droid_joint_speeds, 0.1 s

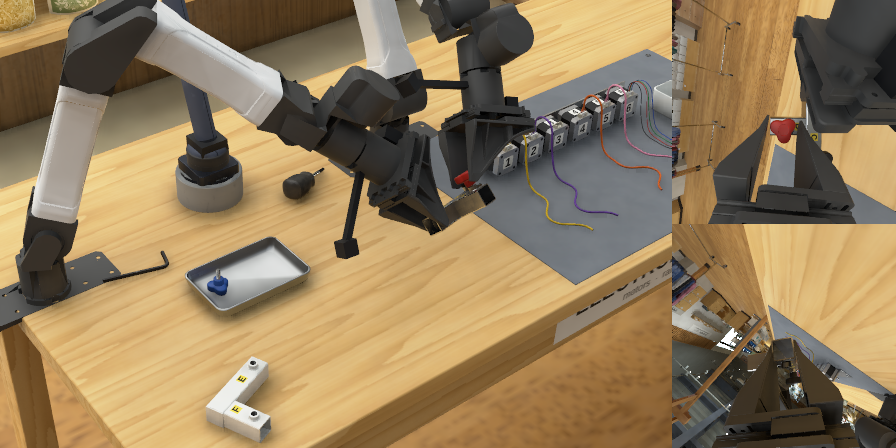R joints 60 19 108 -1 91 -59, 353 135 99, 41 70 -58, -69 -17 -71, 25. L joints 4 -29 139 26 71 94, 352 183 154, 64 -37 -67, -73 -2 -68, 38. Camera 1216 -700 986, -63 49 -60, 60 80 2

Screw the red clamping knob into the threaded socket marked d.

[0.00, 0.00, 0.00, 0.00, 0.00, 0.00, 0.81, -0.01, 0.33, -0.47, 0.50, -0.01, -0.79, 0.66]
